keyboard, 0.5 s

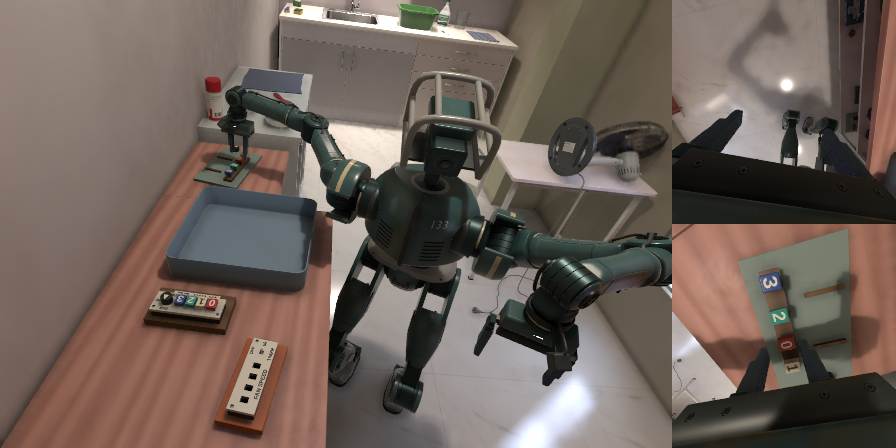R -286 739 1326, 0 100 -1, -97 0 23, 42. L 386 585 387, 0 100 0, -91 0 42, 110. Base. Camera 1630, 7 62 78, 99 -12 0

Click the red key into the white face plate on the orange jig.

R> d1 f18 w7
